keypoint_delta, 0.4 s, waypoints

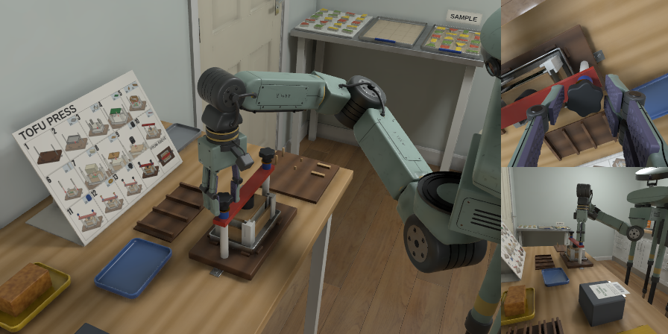R -48 623 850, 0 100 0, -79 0 -62, 47. Base. Camera 802, 1 54 84, 100 -1 0

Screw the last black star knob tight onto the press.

R500500500452500525548500474 B500500500
